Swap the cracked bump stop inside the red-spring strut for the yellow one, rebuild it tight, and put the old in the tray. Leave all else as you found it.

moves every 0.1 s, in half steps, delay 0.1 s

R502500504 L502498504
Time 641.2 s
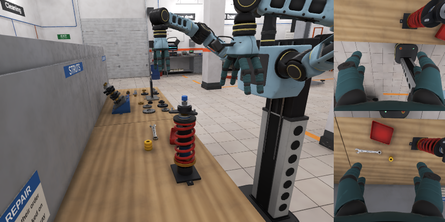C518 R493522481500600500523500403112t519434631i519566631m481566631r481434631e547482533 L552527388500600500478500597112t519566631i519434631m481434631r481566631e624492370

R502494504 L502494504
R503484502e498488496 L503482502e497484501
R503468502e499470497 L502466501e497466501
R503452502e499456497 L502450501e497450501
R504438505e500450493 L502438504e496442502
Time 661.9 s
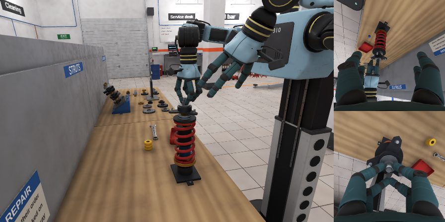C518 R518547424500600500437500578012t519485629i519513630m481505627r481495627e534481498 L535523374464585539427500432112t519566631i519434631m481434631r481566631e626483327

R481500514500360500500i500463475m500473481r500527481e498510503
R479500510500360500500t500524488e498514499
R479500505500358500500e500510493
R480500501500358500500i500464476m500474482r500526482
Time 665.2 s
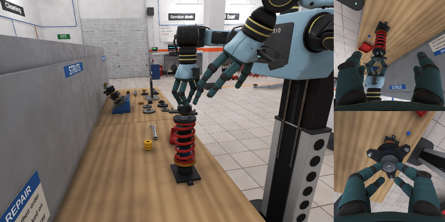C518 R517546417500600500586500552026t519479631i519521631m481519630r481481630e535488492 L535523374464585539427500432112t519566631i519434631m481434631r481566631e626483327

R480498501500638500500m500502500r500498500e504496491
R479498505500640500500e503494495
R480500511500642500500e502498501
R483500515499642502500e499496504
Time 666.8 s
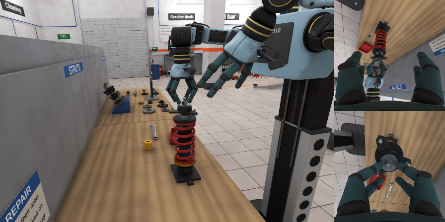C518 R513546425500600500403500475028t519478631i519522631m481522631r481478631e533484499 L535523374464585539427500432112t519566631i519434631m481434631r481566631e626483327

R524498497500642500500
R522498493498642499500
R520498489498640499500
R516500487500628500500e505490482
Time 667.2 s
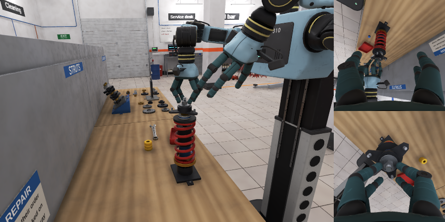C518 R517546424500600500419500558028t519478631i519522631m481522631r481478631e534482499 L535523374464585539427500432112t519566631i519434631m481434631r481566631e626483327

R511500488500608500500e505490479
R506498492500576500500t500504500i500495500m500496500r500504500e504492483
R505498496500542500500
Rt500504500
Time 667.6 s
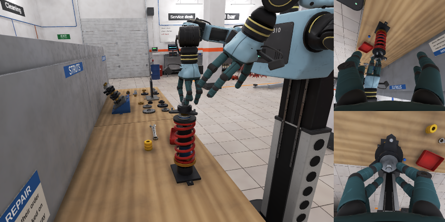C518 R519546422500600500474500597026t519479631i519521631m481522631r481478631e534480497 L535523374464585539427500432112t519566631i519434631m481434631r481566631e626483327

Rt500504500i500495500m500496500r500504500
Rt500504500m500496500r500504500
Rt500499500r500504500
Rt500507498i500490496m500491497r500509497
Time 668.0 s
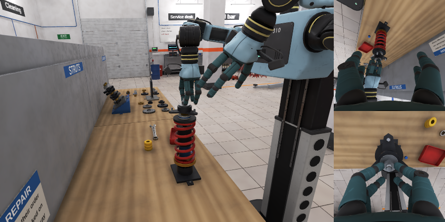C518 R519546422500600500481500598017t519483631i519516631m481517631r481483631e534480496 L535523374464585539427500432112t519566631i519434631m481434631r481566631e626483327

Rt500520490i500470483m500473485r500527485
Rt500530482i500458469m500461471r500539471
R501498503t500527484i500462473m500470478r500530478
Rt500525487i500463476m500475483r500525483
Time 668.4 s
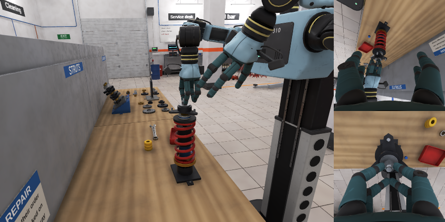C518 R519546422500600500481500598012t519485630i519514630m481505626r481495626e534480496 L535523374464585539427500432112t519566631i519434631m481434631r481566631e626483327

Rt500524488i500464477m500476485r500524485
Rm500477485r500523485
Rt500523488i500465478m500477485
Rt500522489i500466479m500478486r500522486
Rt500522490i500468481m500480487r500520487
R501498506499486502500t500521490i500469482m500481488r500519488
R499498509499460502500t500520491m500481489
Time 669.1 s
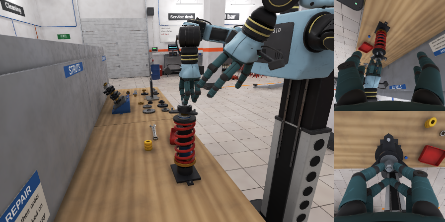C518 R519546422500600500481500598012t518485630i519514630m481505627r481495627e534480496 L535523374464585539427500432112t519566631i519434631m481434631r481566631e626483327

R495498514498426499500i500470483m500482489r500518489
R492498519498394499500m500482490e495510514
R486498520500372500500e497508512
R483498518499362502500t500519491i500471484m500483490r500517490e497510512
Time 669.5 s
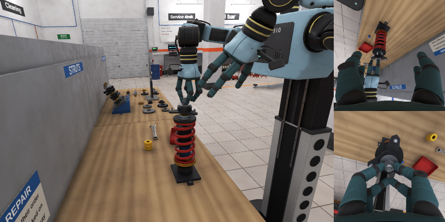C518 R518546423500600500445500584013t518485630i519514630m481505627r481495627e534482498 L535523374464585539427500432112t519566631i519434631m481434631r481566631e626483327

R481498514500358500500i500472485e498510506
R479498510500358500500t500519492r500516491e498512499
R478498504500360500500m500484491e500510493
R478498500499360502500e500514490
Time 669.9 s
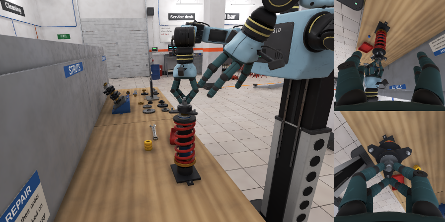C518 R515546425500600500401500513013t519485630i519514630m481505627r481495627e533483500 L535523374464585539427500432112t519566631i519434631m481434631r481566631e626483327

R482498495499360502500e501510484
R484498491499358502500t500518492i500474486m500485491r500515491e502510480
R486498488500358500500i500474487m500485492r500515492e504508476
R490498483500358500500i500475487m500486492r500514492
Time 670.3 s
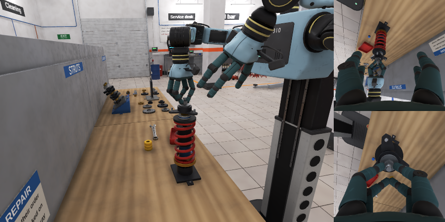C518 R511546424500600500426500433013t519485630i519514630m481505627r481495627e533485498 L535523374464585539427500432112t519566631i519434631m481434631r481566631e626483327

R495498482500360500500t500517493r500513493
R500498483499358502500t500516493m500487493
R505498482499358502500e505504475
R509498484499358502500i500476488
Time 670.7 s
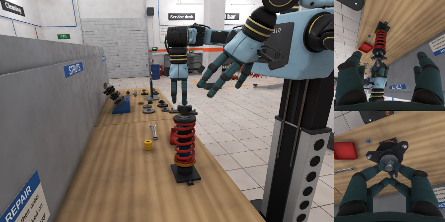C518 R510546420500600500504500400013t519485630i519514631m481505627r481495627e534487494 L535523374464585539427500432112t519566631i519434631m481434631r481566631e626483327

R513498485500360500500t500515494m500488494r500512494
R518498488500360500500
R520498492500358500500e503504488
R522498496500358500500m500489494e502502497
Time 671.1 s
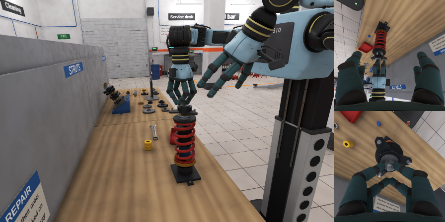C518 R512546417500600500579500438013t519485630i519515631m481506627r481494627e535488490 L535523374464585539427500432112t519566631i519434631m481434631r481566631e626483327

R523498501500358500500t500514494i500477489r500511494e501496498
R524498507500358500500
R520498509499370502500t500513495i500478490m500490495r500510495
R516498511500392500500
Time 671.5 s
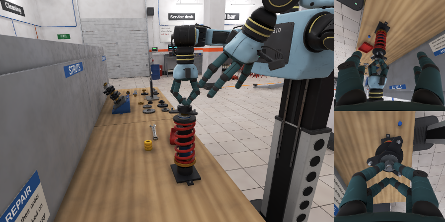C518 R516546416500600500598500521013t519485630i519515631m481506627r481494627e535488491 L535523374464585539427500432112t519566631i519434631m481434631r481566631e626483327

R511498512500424500500t500507498i500488496m500495498r500505498
R506498509500460500500t500500499i500499500m500500499r500501500
Rt500498500i500502500m500502500r500498500
Rt500496500i500504500m500504500r500496500
